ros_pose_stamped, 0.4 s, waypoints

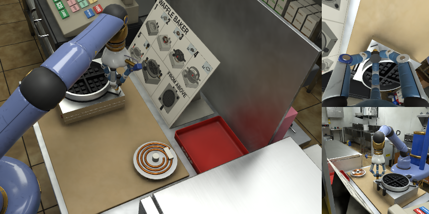R 565 191 136, 0 0 -100, -100 6 0, 23, tips 0 -20 146, 18 9 146, -16 10 146. Base. Camera 256 -578 938, 37 56 -74, 88 -46 8
pose: {position: {x: 0.5646, y: 0.1906, z: 0.1355}, orientation: {x: 0.684, y: -0.730, z: 0.001, w: 0.001}}
gripper: {position: 0.0234}
thumb: {thumb_x: 0.0000, thumb_y: -0.0199, thumb_z: 0.1455}
index: {index_x: 0.0178, index_y: 0.0090, index_z: 0.1458}
middle: {middle_x: -0.0164, middle_y: 0.0101, middle_z: 0.1456}
base: {forward: 0.0000, left: 0.0000, turn_left: 0.000}

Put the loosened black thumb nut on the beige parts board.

pose: {position: {x: 0.5655, y: 0.1893, z: 0.1497}, orientation: {x: 0.595, y: -0.804, z: 0.000, w: 0.001}}
gripper: {position: 0.0090}
thumb: {thumb_x: 0.0000, thumb_y: -0.0089, thumb_z: 0.1406}
index: {index_x: 0.0018, index_y: -0.0001, index_z: 0.1378}
middle: {middle_x: -0.0024, middle_y: 0.0022, middle_z: 0.1386}
base: {forward: 0.0001, left: -0.0006, turn_left: 0.000}
